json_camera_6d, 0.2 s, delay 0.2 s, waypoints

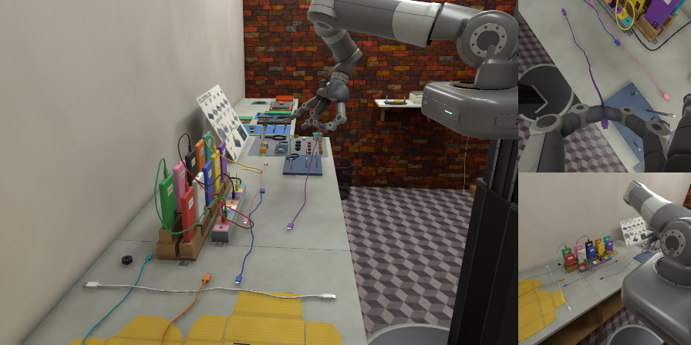R 228 -158 1452, -32 95 2, -71 -25 66, 0, tips 0 -13 158, 30 126 156, 0 7 161, -30 106 171. Base. Camera 1338, -1 -94 -34
{"arm": {"position": [0.228, -0.158, 1.452], "rotation": [-0.633, -0.198, -0.749, -0.705, -0.253, 0.662], "gripper": 0.000, "thumb": [0.000, -0.013, 0.158], "index": [0.030, 0.126, 0.156], "middle": [0.000, 0.007, 0.161], "ring": [-0.030, 0.106, 0.171]}, "base": [0.000, 0.000, 0.000]}

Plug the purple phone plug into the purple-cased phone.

{"arm": {"position": [0.122, -0.179, 1.419], "rotation": [-0.608, -0.657, -0.446, -0.313, -0.319, 0.895], "gripper": 0.000, "thumb": [0.000, -0.007, 0.155], "index": [0.030, 0.127, 0.156], "middle": [0.000, -0.003, 0.154], "ring": [-0.030, 0.112, 0.167]}, "base": [0.000, 0.000, -0.001]}
